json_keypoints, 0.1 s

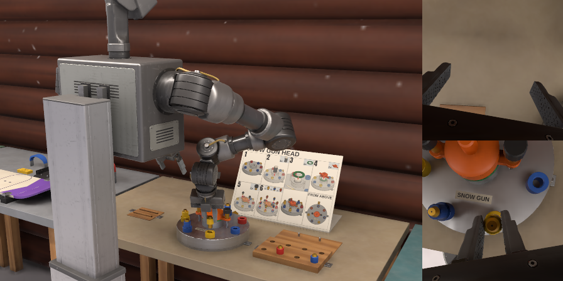R 328 -111 113, 37 19 -91, 47 -88 1, 23. L 548 263 173, 47 0 -88, 0 -100 0, 110. Base. Camera -961 -1136 788, 76 60 -23, 62 -79 -1
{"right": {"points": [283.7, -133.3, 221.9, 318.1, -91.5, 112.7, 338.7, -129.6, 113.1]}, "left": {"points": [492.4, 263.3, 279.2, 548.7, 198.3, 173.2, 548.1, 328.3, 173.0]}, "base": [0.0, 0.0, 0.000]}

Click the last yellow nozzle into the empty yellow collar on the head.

{"right": {"points": [283.6, -134.7, 213.2, 319.8, -95.8, 104.4, 336.0, -124.0, 104.6]}, "left": {"points": [492.2, 260.3, 279.9, 548.5, 195.7, 173.7, 548.1, 325.6, 173.9]}}
